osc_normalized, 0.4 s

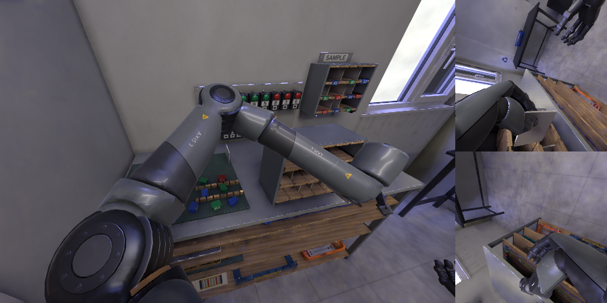R 676 -268 76, 86 49 11, 24 -19 -95, 40, tips 17 19 123, 26 75 125, 6 75 125, -15 75 121. L 648 12 182, 31 39 -87, -79 61 -2, 0, tips 17 -40 123, 24 -55 124, 6 -55 124, -13 -42 57. Base. Head 44 33. Camera 115 61 548, 61 58 -54, 69 -72 0

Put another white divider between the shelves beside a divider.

[0.000, 0.000, 0.000, 0.000, 0.000, 0.000, 0.19, 0.000, 0.000, 0.000, 0.000, 0.000, 0.000, 0.000, 0.000, 0.000, 0.000, 0.000, 0.000, 0.031, 0.051, -0.003, 0.000, 0.000, 0.000, 1.00, 0.000, 0.000, 0.000, 0.000, 0.000, 0.000, 0.000, 0.000, 0.000, 0.000, 0.000, 0.000, 0.000, 0.000, 0.000, 0.000, 0.000]
